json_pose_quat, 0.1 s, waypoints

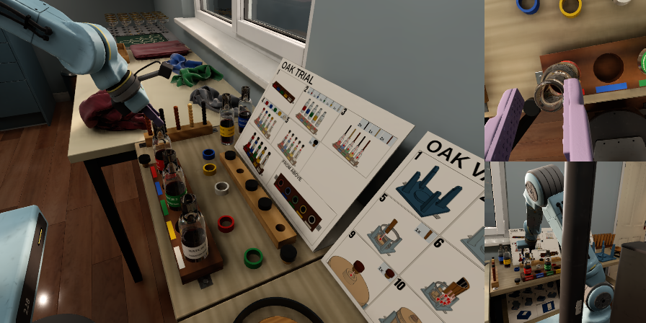R 509 139 181, 51 1 -86, 2 -100 0, 36. Base. Camera 459 -444 477, 33 73 -60, 91 -41 1
{"arm": {"position": [0.509, 0.139, 0.181], "rotation": [0.001, -0.965, -0.009, -0.262], "gripper": 0.036}, "base": [0.000, 0.000, 0.000]}

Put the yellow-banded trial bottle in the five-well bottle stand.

{"arm": {"position": [0.588, 0.170, 0.191], "rotation": [0.023, -0.961, -0.099, -0.258]}}
